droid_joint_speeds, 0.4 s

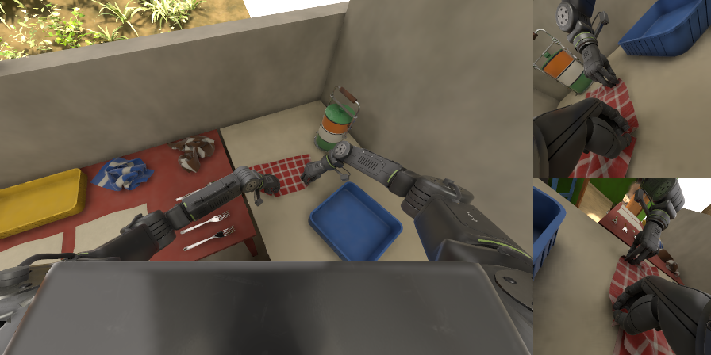R joints 47 36 -75 61 108 -57 -90, 493 -186 812, -1 1 -100, -7 100 1, 0, tips 15 39 101, 20 50 104, 6 50 104, -9 36 47, -18 35 43. L joints 27 20 -61 86 39 -47 -10, 442 -22 812, 0 -1 -100, -50 87 -1, 0, tips 15 -37 101, 20 -49 105, 5 -49 104, -9 -36 47, -18 -35 43. Torso joints 839. Base. Head 0 60. Camera 119 0 1492, 50 0 -87, 0 -100 0

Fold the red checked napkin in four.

[0.01, 0.01, -0.02, 0.03, 0.01, 0.02, 0.02, 1.00, 0.001, 0.002, -0.001, 0.000, 0.000, 0.000, 0.000, 0.000, 0.000, 0.000, 0.000, 0.000, 0.000, 0.000, 0.000, 0.00, 0.01, -0.01, 0.02, -0.01, 0.00, 0.01, 1.00, 0.000, 0.000, 0.000, 0.000, 0.000, 0.000, 0.000, 0.002, -0.001, 0.000, 0.000, 0.000, 0.000, 0.000, 0.000, 0.092, 0.000, 0.000, 0.000, 0.00, 0.00]
